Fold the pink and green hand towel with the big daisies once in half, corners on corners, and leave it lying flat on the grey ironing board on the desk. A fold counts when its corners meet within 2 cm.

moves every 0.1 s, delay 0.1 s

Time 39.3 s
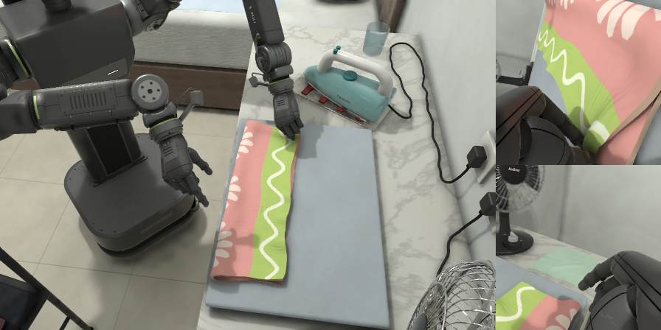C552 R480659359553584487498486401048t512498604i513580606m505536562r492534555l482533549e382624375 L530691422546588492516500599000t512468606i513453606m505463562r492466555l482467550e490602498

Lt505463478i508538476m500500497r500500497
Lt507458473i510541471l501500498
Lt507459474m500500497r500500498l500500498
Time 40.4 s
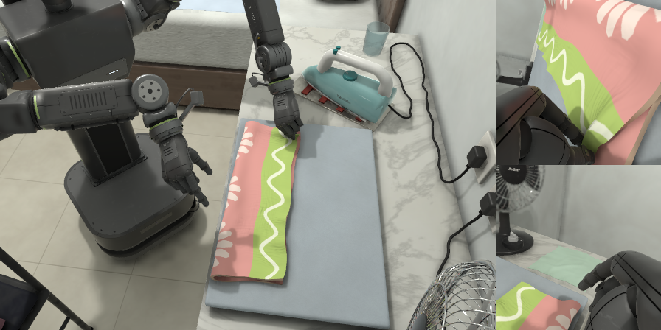C552 R480659359553584487498486401048t512498604i513580606m505536562r492534555l482533549e382624375 L530690422546588492516500599000t512466605i513453606m505463554r492466549l482466544e489602499

L500485505
L500488508r500499499l500499499
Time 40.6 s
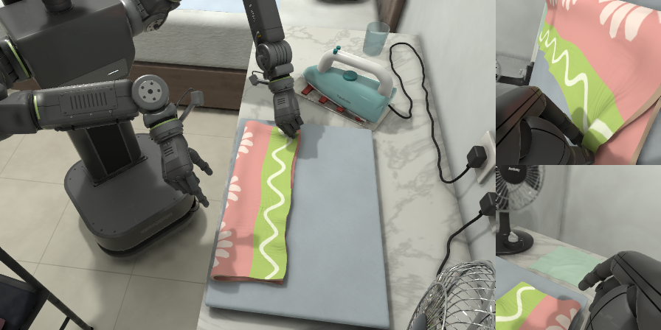C552 R480659359553584487498486401048t512498604i513580606m505536562r492534555l482533549e382624375 L530688422546588492516500599000t512466605i513453606m505462553r492465548l482465543e489601500

L499494509
L500500507
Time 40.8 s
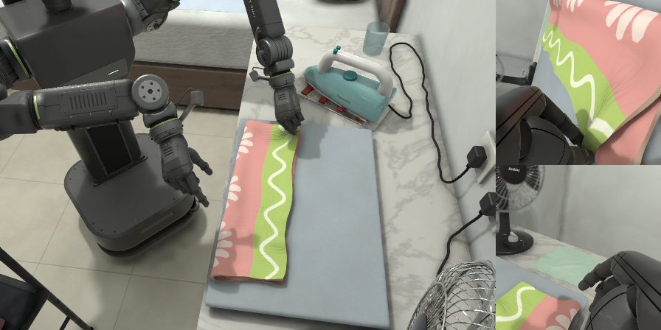C552 R480659359553584487498486401048t512498604i513580606m505536562r492534555l482533549e382624375 L530686424546588492516500599000t512466605i513453606m505462553r492465548l482465543e488600502

L500504505r499499499
L500506503
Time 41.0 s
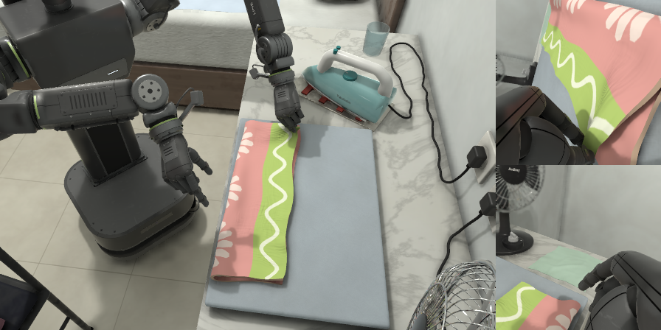C552 R480659359553584487498486401048t512498604i513580606m505536562r492534555l482533549e382624375 L530687425546588492516500599000t512466605i513453606m505462553r492464547l482465543e489601503

L499507502
L499505501
